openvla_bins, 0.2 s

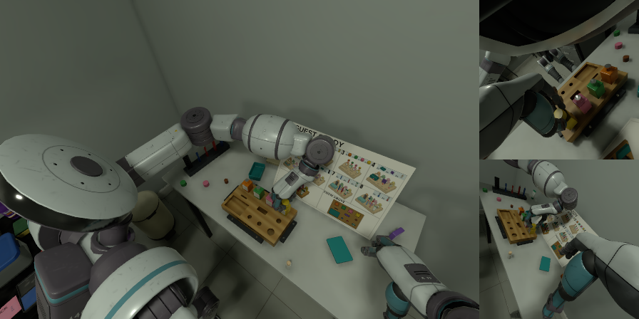R 307 272 472, 13 65 75, 10 -76 65, 119, tips 21 -14 152, 30 130 154, 6 130 155. L 171 157 806, 13 66 74, 84 -47 27, 19, tips 21 -36 153, 34 -75 155, 9 -76 154. Camera 1634, -13 -65 -74

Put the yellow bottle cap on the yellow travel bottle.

128 128 128 128 128 128 255 128 128 128 128 128 128 128 128 128 128 128 128 128 128 128 46 128 132 129 128 126 128 128 125 129
